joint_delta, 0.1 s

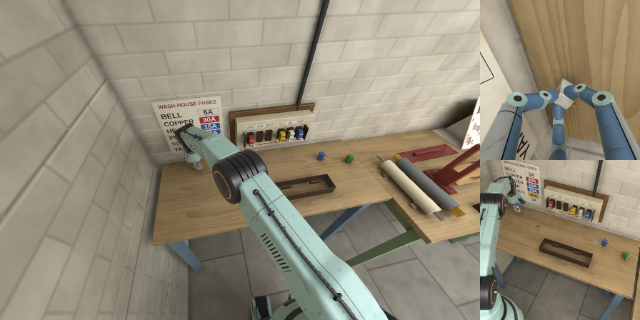R joints -33 66 42 -12 51 -109, 633 402 872, 28 7 -96, -82 54 -20, 14, tips 0 -11 143, 16 6 145, -16 6 144. Torso joints 286. Base. Head -3 48. Camera 50 207 1535, 67 -3 -75, -4 -100 0

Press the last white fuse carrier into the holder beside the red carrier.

R500495501499504505503t500520487i466484472m534484474 B500500500
